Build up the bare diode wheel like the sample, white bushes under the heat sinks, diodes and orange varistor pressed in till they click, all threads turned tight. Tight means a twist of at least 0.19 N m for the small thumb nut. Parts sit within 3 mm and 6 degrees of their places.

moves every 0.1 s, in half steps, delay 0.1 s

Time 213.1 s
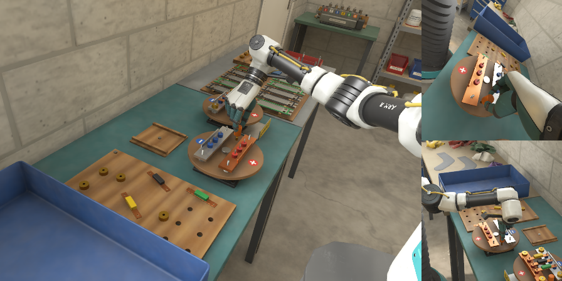C534 R538623457500600500435500424007t516532624i516562626m507545563r490542556l478542551e592571410

hold
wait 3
R503500495500500502500
R505504495499500506500
R507506496498500509500
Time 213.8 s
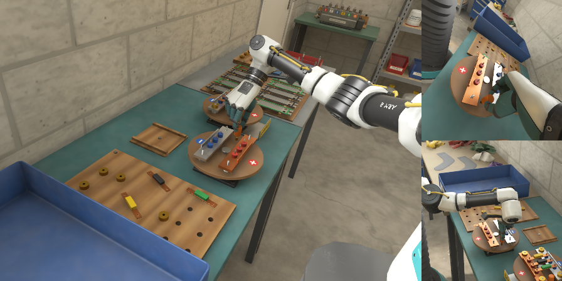C534 R538623457499600500435499424007t516532624i516562626m507545563r490542556l478542551e592571410

R505504497
R501502496
R501502496
R501502496
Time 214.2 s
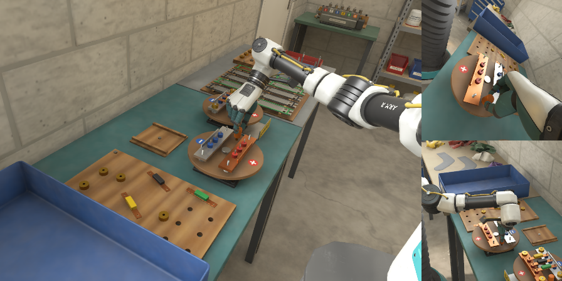C534 R538625457495600498435496424007t516532624i516562626m507545563r490542556l478542551e593571410

R501504496
R501506496
R501506496
R501506496
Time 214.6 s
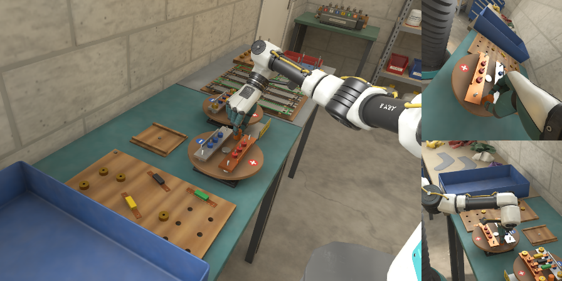C534 R538627457496600498435496424007t516532624i516562626m507545563r490542556l478542551e592572409

R501506496
R501506494
R501496494
hold
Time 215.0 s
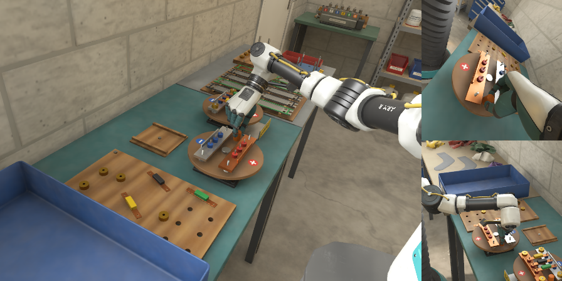C534 R538628457495600499435496424007t516532624i516562626m507545563r490542556l478542551e591572409

hold
hold
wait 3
R501498496t502518494i503481493
R501500496t503527490i504473488
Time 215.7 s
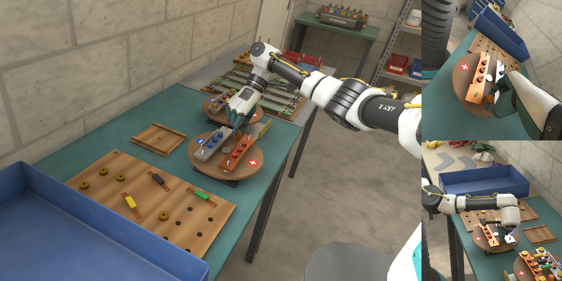C534 R538628457495600499435496424007t516532624i516562626m507545563r490542556l478542551e591572409

R501502496i505472488
R501506496
R501512496t504526489i503472487r500501500
R501516496
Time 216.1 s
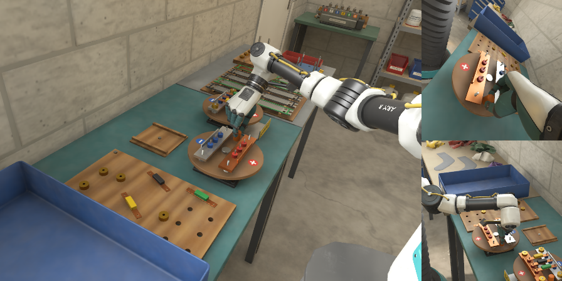C534 R538628457495600499435496424005t515532624i515562625m507545563r490542556l478542551e591572409

R501522496
R501526496
R501528496
hold
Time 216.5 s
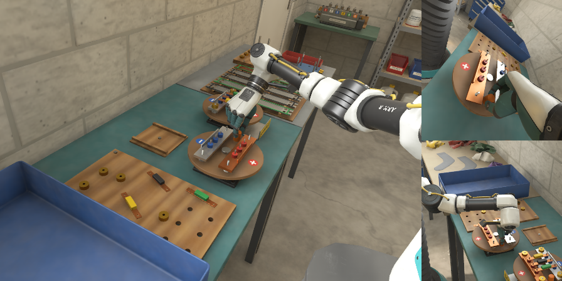C534 R538629457495600499435496424005t515533623i517562625m507545563r490543556l478542551e589573409

R501524496
R499514496
R499504494
R501496494
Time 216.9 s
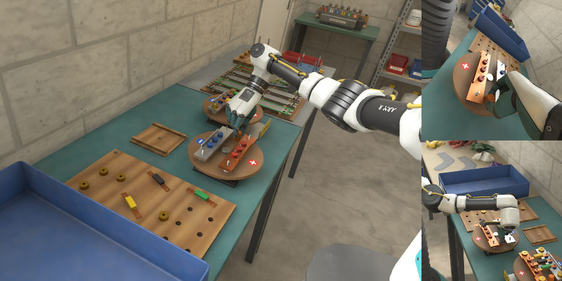C534 R538629457495600499435496424005t515533623i517562625m507545563r490543556l478542551e589573409

R501490494
R501490494
hold
Rt503527490i504473488
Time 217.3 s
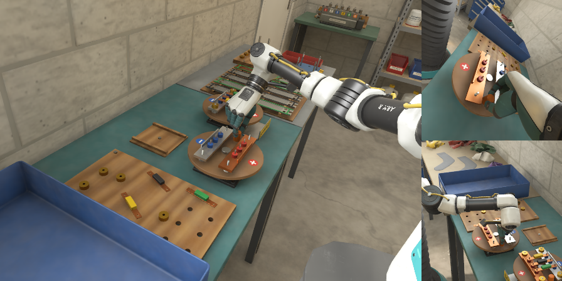C534 R538628457496600498435496424005t516533623i517562625m507545563r490543556l478542551e591572409

hold
Rt502521493i503479492
R501490496t501507498i502493498
Rt501499499i501501500
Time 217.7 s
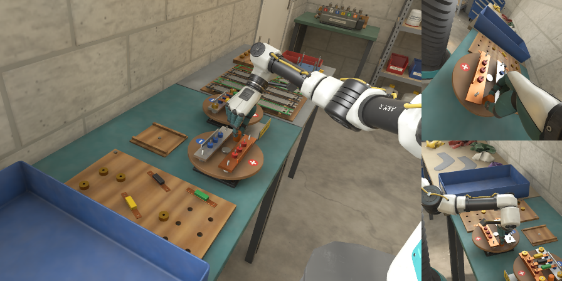C534 R538628457496600498435496424006t515532624i515562625m507545563r490543556l478542551e592572409

R501488496t501497500i501503500
R501482496t500496500i500504500
R499476494503500495500t500492500i500508500m500499505r500498503l501498502
R492470489504502491500t500494500i499506500m500498507r500499503l500499503
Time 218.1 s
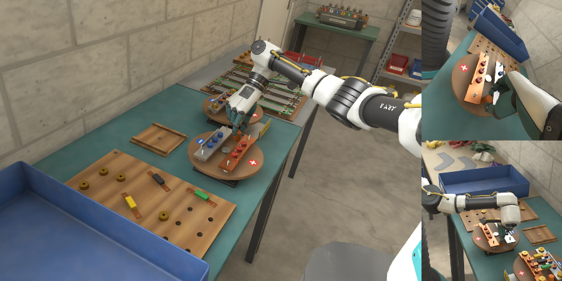C534 R538626457496600499435496424012t515528624i516566626m507545563r490543556l478542551e592572409

R464464475502510491500t500496500i499503500m499499507r500498506l500498506
R437460460501518496500m499500506r500499505
R414468448500522500500r500500504l500500503
R404478442500524502500r500500502l501500502
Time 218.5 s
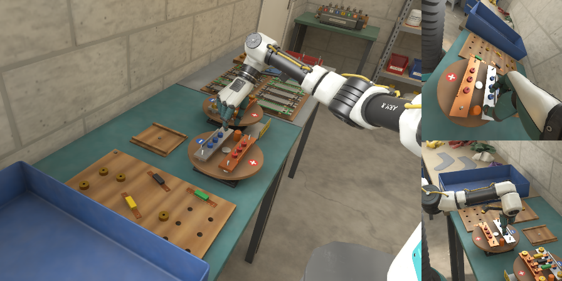C534 R529619452501600501429501430019t515523624i515571626m506543572r490541563l478539557e593571409

R398490441500526502500m500501501r500500502
R398496443500528500500
R400502443500526500500m500500501r500500502l500500501
R400506443500526502500r500499501
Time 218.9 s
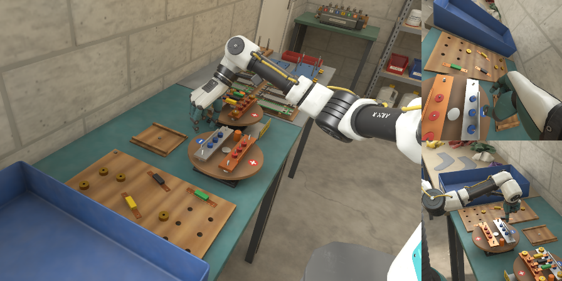C534 R508618440501600500417501444019t515523624i515571626m506544573r490541565l479539559e587579406

R400508443500526502500
R401510445500526502500
R403512445502526500500
R402514443502526500500
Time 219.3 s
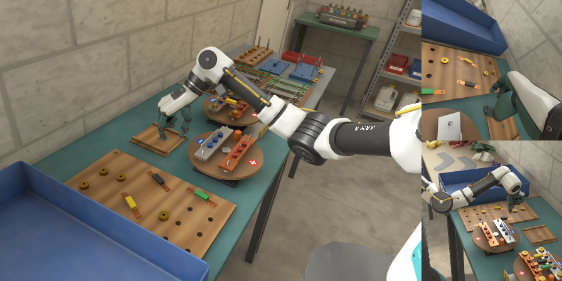C534 R486620429500600500408500461019t515523624i515571626m506543574r490540566l479539559e572590397

R402516443502524500500
R403518445500524502500
R403520447502526502500
R405522446502526502500
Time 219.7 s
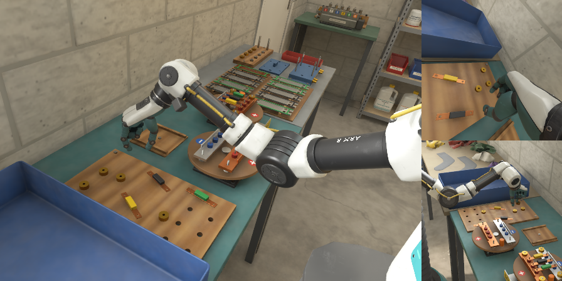C534 R465624418500600500402500478019t515523624i515571626m506543574r490540566l479539559e553596383

R407524446502524500500
R407528448502524500500
R415532452502524502500
R426538456502520502500
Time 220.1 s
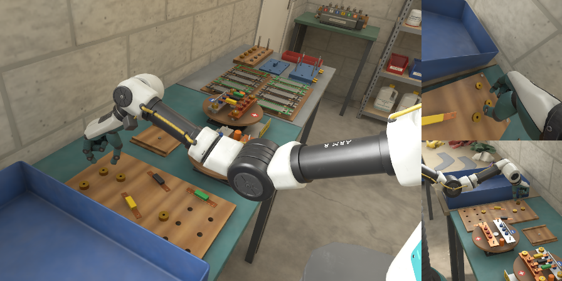C534 R445630407501600500400501496019t515523624i515571626m506543574r490540566l479539559e536593368

R451536471502514502500
R472530483500508502500
R493520495
R500510500
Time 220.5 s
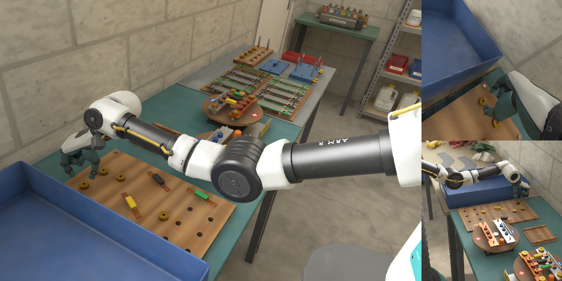C534 R435637402500600500400500505019t515523624i515571626m506543574r490540566l479539559e527587361

R504504499502500500500
hold
hold
R502496498
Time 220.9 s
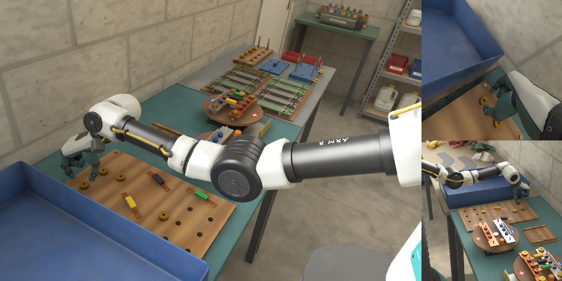C534 R435639402500600501400500505019t515523624i515571626m506543574r490540566l479539559e527587361

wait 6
R504496499
hold
hold
hold
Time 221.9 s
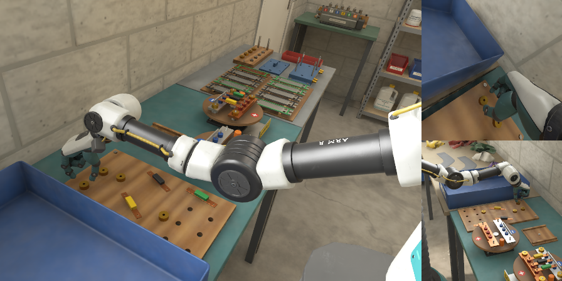C534 R435639403500600501400500505019t515523624i515571626m506543574r490540566l479539559e527587361

R505506493498502500500
R508514488
R506518491
R503514495
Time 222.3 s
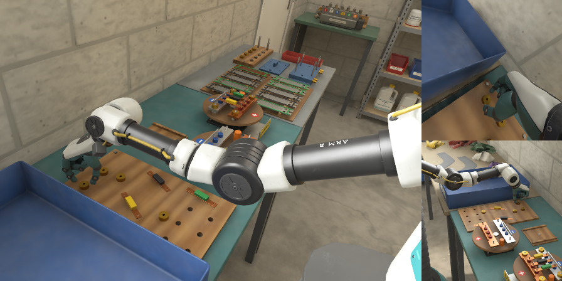C534 R436641402500600500400500506019t515523624i515571626m506543574r490540566l479539559e528588361

R502510498
R502506498
R502500498
hold
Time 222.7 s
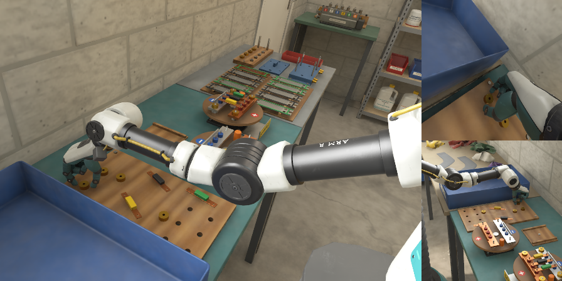C534 R436644402500600500400500506019t515523624i515571626m506543574r490540566l479539559e527588360

hold
Rt500504501i500495500
hold
Rt500504500i500494500
Rt500506500i500494500
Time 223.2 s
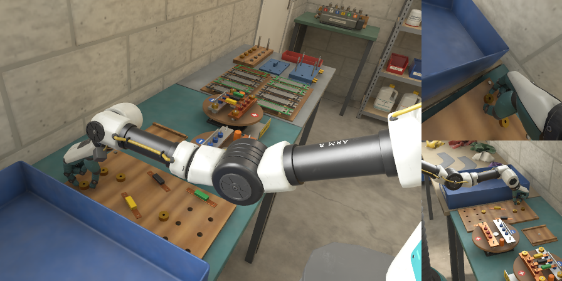C534 R436644402500600500400500506014t515526625i516567626m506543574r490540566l479539559e528588360

Ri500494500
Rt500501499i500497499
Rt500505498i501493498m500500499r500500499l500500499
Rt500510497i501489497m500500497r500500497l501500497
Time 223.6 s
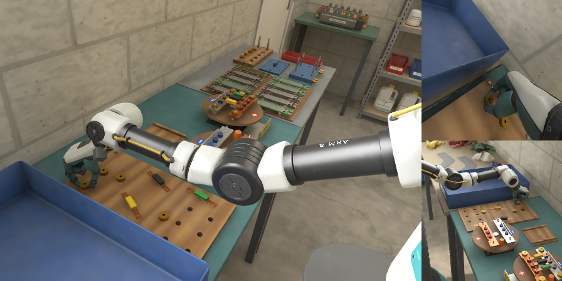C534 R436644402500600500400500506011t515527625i515564626m506543574r490540566l479539559e528588360

Rt501511497i501490497
Rt501512497i501490497m500500497r500500497l501500497
Rm500500497r500500497
Rt501509498i501492498m500500497r500500497l500500498
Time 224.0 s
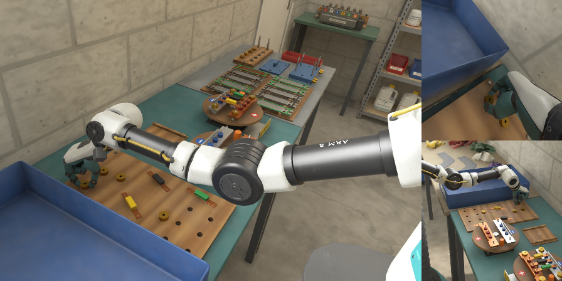C534 R436644402500600500400500506010t515528624i515563626m506544571r490540562l479539556e528588360

Rt501506499i501495499m500500497r500500497l500500498
R504490497t501505499i501496499m500500497r500501498l500501498
R505478497l500501499
R521462504500496502500r499502500l500501500
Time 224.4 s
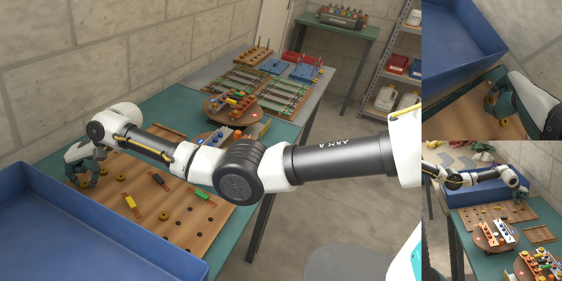C534 R436643401500600500400500506011t515528624i516563626m506544567r491540559l479540553e528589360

R548444515500490502500m500500501l500500501
R575438525500484500500t500506499i500494498
R592440528500482500500t501507499i501493498
R600448530500480498500t501508498i501492498m500501499l500500499
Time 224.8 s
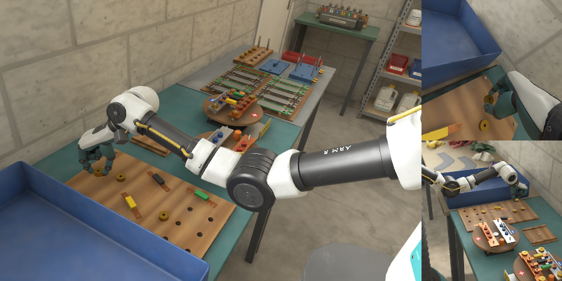C534 R447633405499600500400499498011t515528624i515563625m506544567r490542559l478540554e536596364

R603454532500478498500t501509498i501492498m500501498r500501498
R603458534498478498500t501510497i501491497m500500497l500501498
R605462533498478500500t501511498i501489497m500500497r500501498
R605464533498478500500r500501498l500501498
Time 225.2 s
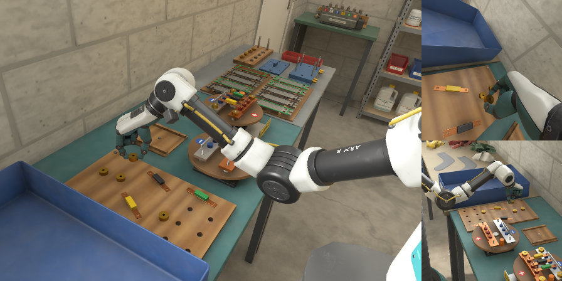C534 R468624412500600500401500483010t515528624i515563625m506544565r490542558l478541552e553601377

R607468533500478498500m500501499
R609470535500478498500t501510497
R609476535498478500500
R605482535498480500500
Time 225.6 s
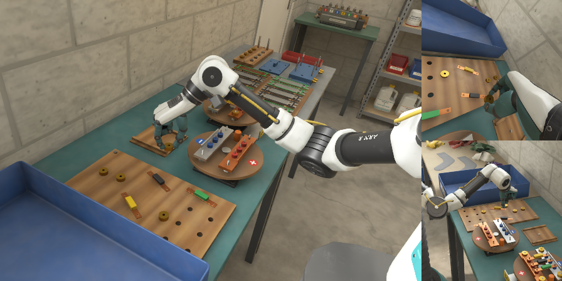C534 R490618419500600501405500468010t515529624i515563626m506545563r490543556l478542551e577596393

R601490532498482498500
R579498525498484500500
R550510514498490500500
R524514505500496500500t501509498i502491497
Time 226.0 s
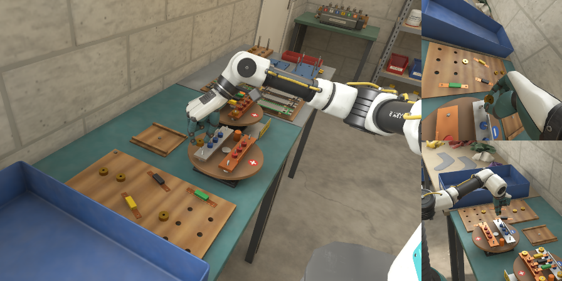C534 R509618425499600500410499456010t515529624i515563626m506545563r490543556l478542551e602574407

R506512501t500505499i501494499l501500501
R500506500i500495499m500499502r500499502l501499502
Rt500505499i500495499m500499503r500499503
Rm500499503l501499502
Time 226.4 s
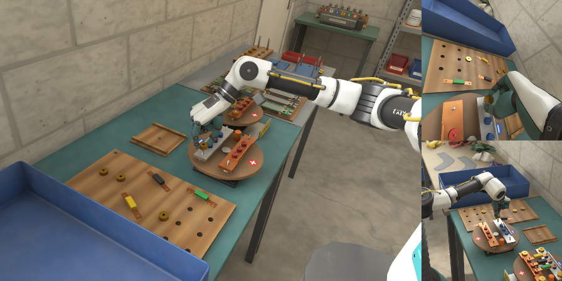C534 R511621426500600500411500455011t515528624i515564626m506544564r490542557l478541552e605571408

Rm500500503r500499502
R502496498
hold
hold
hold
